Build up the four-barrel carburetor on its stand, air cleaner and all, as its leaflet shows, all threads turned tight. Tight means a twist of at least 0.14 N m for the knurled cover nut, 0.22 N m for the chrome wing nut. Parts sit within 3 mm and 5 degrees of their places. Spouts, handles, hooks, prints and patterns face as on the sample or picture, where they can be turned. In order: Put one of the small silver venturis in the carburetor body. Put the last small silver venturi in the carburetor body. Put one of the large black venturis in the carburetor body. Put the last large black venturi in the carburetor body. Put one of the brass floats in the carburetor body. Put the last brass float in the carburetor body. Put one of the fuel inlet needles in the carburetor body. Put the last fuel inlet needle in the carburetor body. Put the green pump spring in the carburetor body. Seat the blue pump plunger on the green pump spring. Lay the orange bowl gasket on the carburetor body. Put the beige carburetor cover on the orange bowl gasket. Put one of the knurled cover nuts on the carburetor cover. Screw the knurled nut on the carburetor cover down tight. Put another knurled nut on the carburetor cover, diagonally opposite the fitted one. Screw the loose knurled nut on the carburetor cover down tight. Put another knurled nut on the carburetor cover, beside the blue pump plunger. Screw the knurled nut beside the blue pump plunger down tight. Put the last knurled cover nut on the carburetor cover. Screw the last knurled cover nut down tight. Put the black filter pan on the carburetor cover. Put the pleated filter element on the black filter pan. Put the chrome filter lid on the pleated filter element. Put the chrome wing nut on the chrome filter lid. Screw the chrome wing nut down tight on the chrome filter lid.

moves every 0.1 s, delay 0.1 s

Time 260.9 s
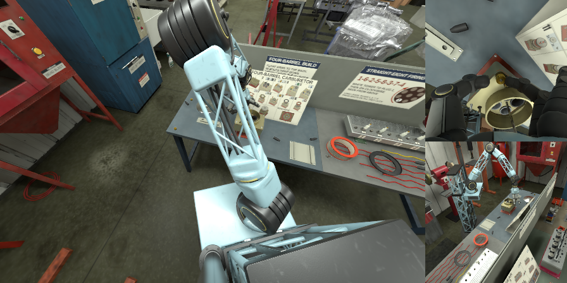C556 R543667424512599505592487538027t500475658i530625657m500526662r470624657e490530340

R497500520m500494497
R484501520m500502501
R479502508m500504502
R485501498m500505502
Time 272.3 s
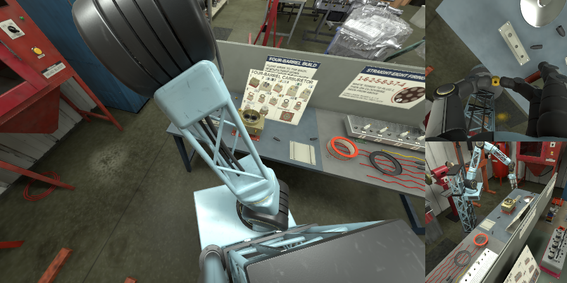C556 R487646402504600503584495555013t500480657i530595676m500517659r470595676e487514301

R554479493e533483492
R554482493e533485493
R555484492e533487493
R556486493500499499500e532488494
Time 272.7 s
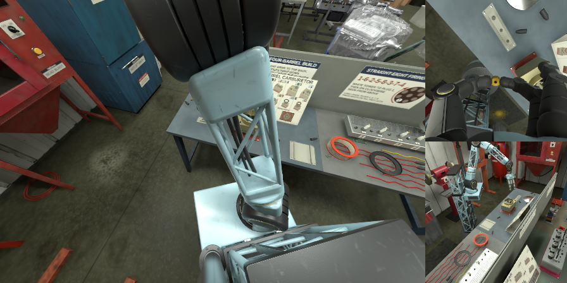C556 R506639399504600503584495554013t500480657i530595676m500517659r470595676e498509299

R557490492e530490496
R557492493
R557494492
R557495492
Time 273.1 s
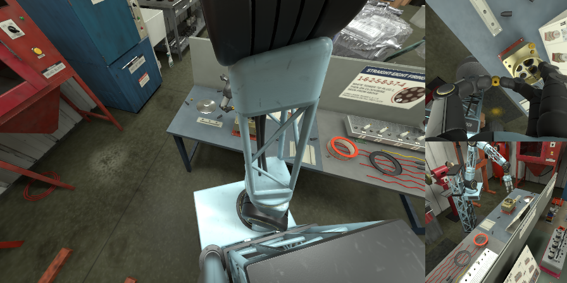C556 R529635396504600503583495555013t500480657i530595676m500517659r470595677e511504296

R557497492
R557501492
R556506492e505502513
R552518493e485509527
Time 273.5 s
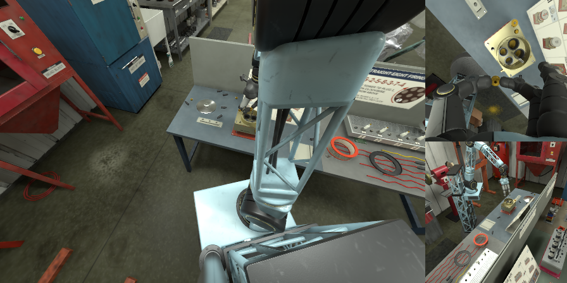C556 R555634392504600503583495555013t500480657i530595676m500517659r470595677e521502298

R545529494e470516541
R532538496e471519547
R521540497500500499500e483518543
R511538498
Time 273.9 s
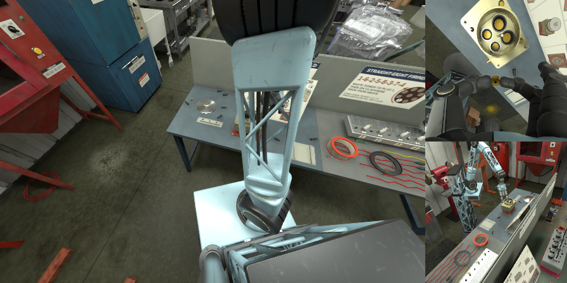C556 R571644389504600503583495555013t500480657i530595676m500516659r470595677e514507311

R505534499
R501525500
R500516500
R500507499
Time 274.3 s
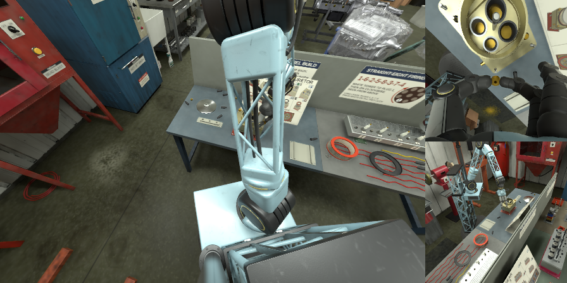C556 R574658389504600503583495555013t500480657i530595676m500516659r470595677e512512323

hold
R500500500
hold
R500500500500499500500
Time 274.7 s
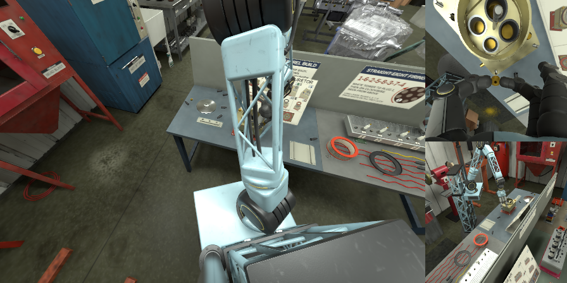C556 R574660389505600503583495555013t500480657i530595676m500516659r470595677e512513325

R500501501499499502500
R500503503497500503500
R500505505496500504500
R499505503497500503500
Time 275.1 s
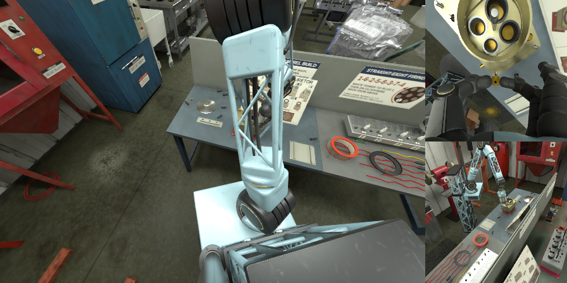C556 R574661390502600500583498556013t500480657i530595676m500516659r470595677e512514327

R500504501
R500505500
R500505500
R501506500
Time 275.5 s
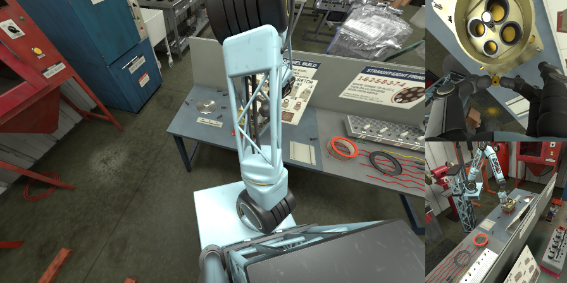C556 R573663390500600499583501556013t500480657i530595676m500516659r470595677e513515331

R501505499
R500506499
R499506500
R500505500
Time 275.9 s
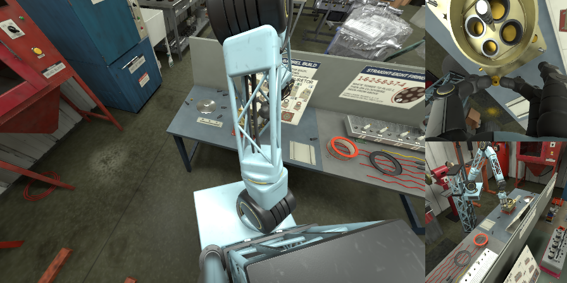C556 R574665390500600499583501556013t500480657i530595676m500516659r470595677e513516332

R500503500
hold
hold
Rt500502499m500496498
Rt500501500m500499500
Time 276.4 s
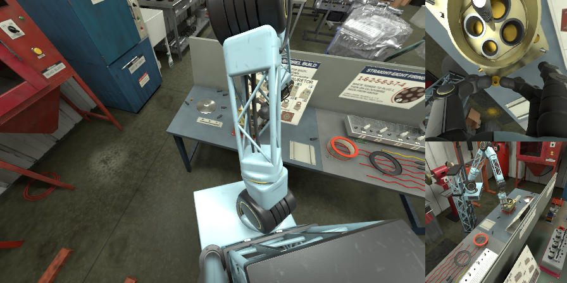C556 R574666390500600499583501556014t500480657i530595676m500517660r470595677e513517333

Rt500499500m500501500
hold
Rt500498500m500501500
hold
Rt500497500m500503500
Rt500497500
Rt500498500
Ri500514492r500514492
R499500502i500519489m500501500r500522487
R494500508503500497500i500519488r500523486
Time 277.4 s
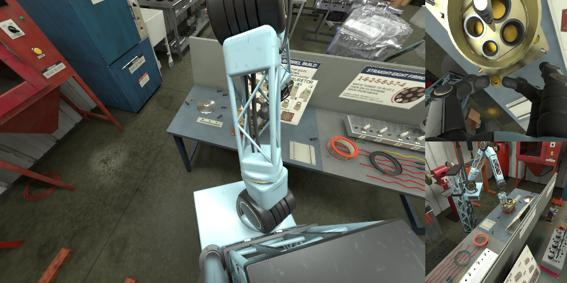C556 R574666390500600499583501556022t500476657i530601673m500521660r470601674e513517333

R490500509505500495500t500500501i500517488r500517488
R487500496i500512491r500510492
R493500481i500509493e497492483
R508500475r500505496e507492486
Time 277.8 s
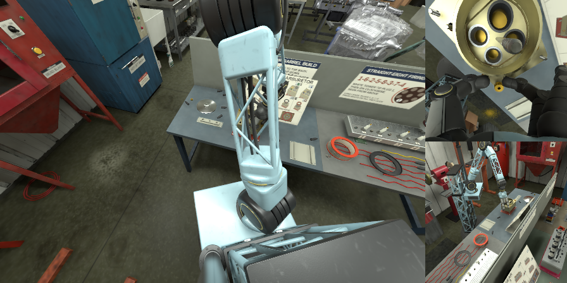C556 R570666391504600503583495556023t500476658i530621660m500522660r470620661e511516330

R520501477500500500500e514494495
R526501490m500490497e514499507
R521500510r500501499e508505516
R508500526i500501499m500498500e498511520
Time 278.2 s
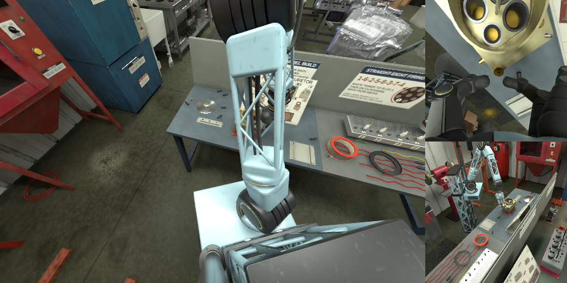C556 R578667387504600504583494556023t500476658i530624658m500522660r470624657e515515330

R493500529e490511515
R478499524m500501500e484507504
R474501513t500508497m500501500e483503496
R480501490t500507497e491495486
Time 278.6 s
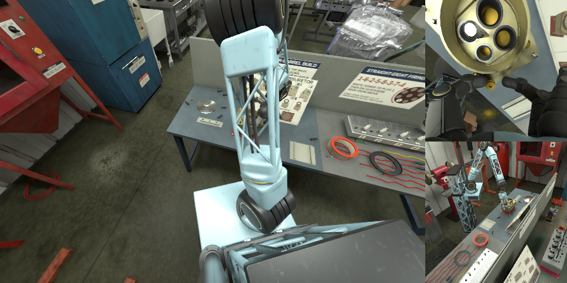C556 R573666394504600503582494556025t500473659i530625657m500522660r470624657e512517332

R492499474t500502499e502489481
R509500471e511489485
R522501477
R526501491m500490497
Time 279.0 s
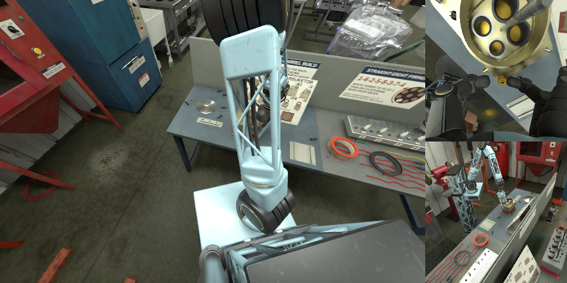C556 R572666386505600504582494556030t500476658i530625657m500529662r470624657e511514327

R521500510
R507500525m500498499
R492500528m500501500
R478499524
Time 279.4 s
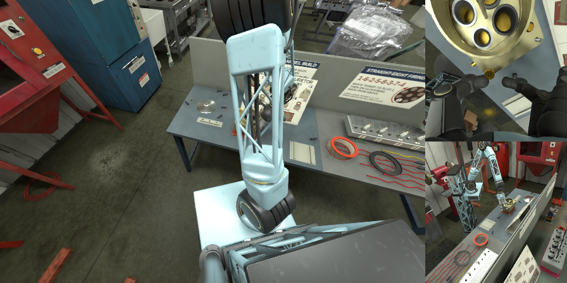C556 R578667390504600503582495557026t500471659i530625657m500521659r470624657e515516332

R475501513t500507498
R480501490t500506498
R492499474t500502499e499491481
R509500471
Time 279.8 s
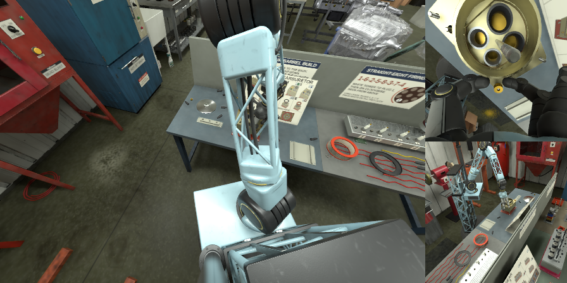C556 R570667391505600503583494556023t500476658i530625657m500522660r470624657e510516331

R521501477m500496499
R526501491m500490498
R521500510
R508500526m500498500
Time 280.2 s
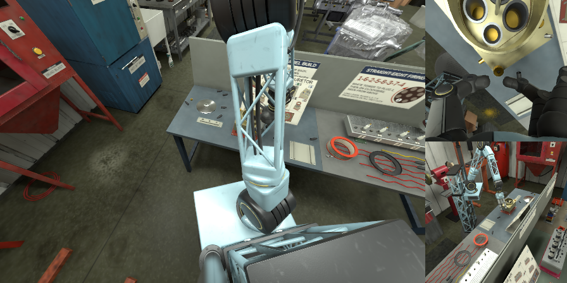C556 R577666386504600504583494556023t500476657i530625657m500522660r470624657e515514328

R492500529t500500501
R477500524m500501500
R475501513t500507499
R480501490t500506498e489496487
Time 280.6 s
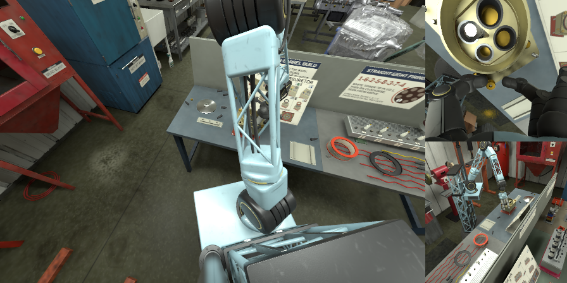C556 R573667394504600503582494556025t500473659i530625657m500521660r470624657e513517332

R492499475t500502499e499491482
R509500472e509490486
R522501476e515494495
R526501490m500491497
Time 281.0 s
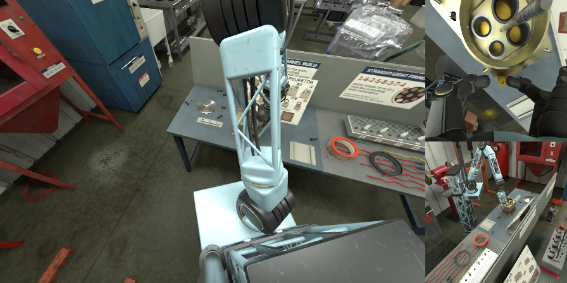C556 R572666386505600504582494556029t500476658i530625657m500529662r470624657e511514327

R521500510m500494498
R508500526m500498499
R492500528
R477499524m500501501
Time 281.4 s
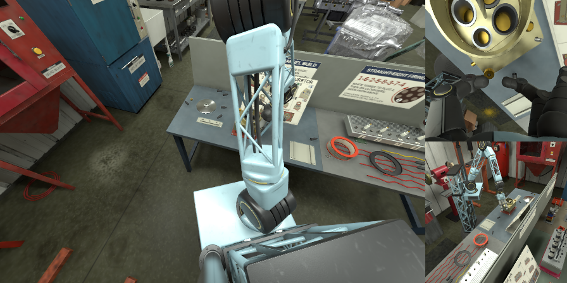C556 R578666390504600503582495557026t500472659i530625657m500521659r470624657e515516332

R474501514t500507498
R481501490t500506498
R492499474t500502499
R509500471e509490486
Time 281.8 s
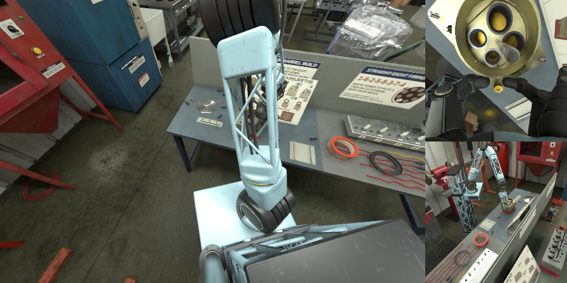C556 R570666391505600503583494556023t500476658i530625657m500522660r470624657e510516331

R521501477m500496498e513495496
R525502491m500491497e513501508
R521501510m500494498e508507516
R508500526t500499501m500499500e497511520
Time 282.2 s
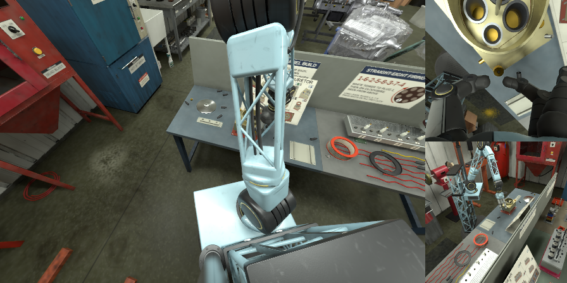C556 R578667387504600504583494556022t500476657i530625657m500522660r470624657e515514330

R494500526e491510515
R485499513t500501501e491502501
R483502505t500505499e491498493
R492502495t500507498e495498494
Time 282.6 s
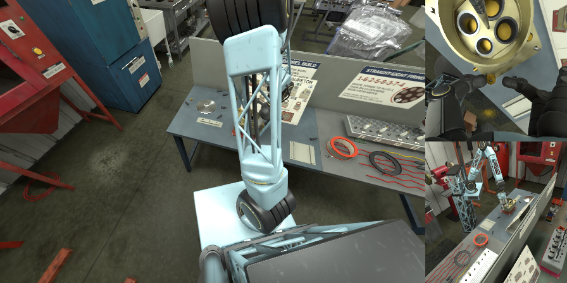C556 R575667390504600503582494557025t500473659i530625657m500522660r470624657e513516331

Re499499496
Rt500501500
R499500500
R498499502
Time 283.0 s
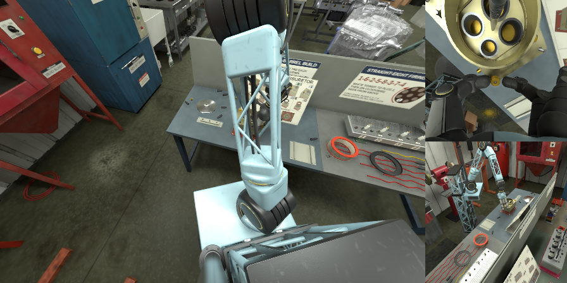C556 R574666390505600504583494556022t500476658i530625657m500522660r470624657e512515330

R493500510
R488501512
R486501498
R493500481
